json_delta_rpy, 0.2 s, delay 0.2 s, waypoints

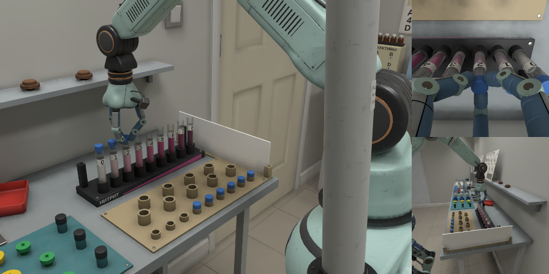R 552 87 146, 1 0 -100, 50 87 1, 13, tips 0 -15 145, 12 7 146, -13 8 146. Base. Camera -225 615 546, 62 -67 -40, -73 -68 1

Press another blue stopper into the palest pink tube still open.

{"arm": {"position": {"x": -0.3, "y": 0.1, "z": 2.1}, "rotation": {"roll": 0.0, "pitch": 0.5, "yaw": 0.0}, "grip": 0.12, "thumb": {"thumb_x": 0.0, "thumb_y": 24.0, "thumb_z": -14.3}, "index": {"index_x": -30.5, "index_y": -17.7, "index_z": -24.1}, "middle": {"middle_x": 29.2, "middle_y": -18.1, "middle_z": -23.2}}, "base": {"forward": 0.0, "left": 0.3, "turn_left": 0.0}}
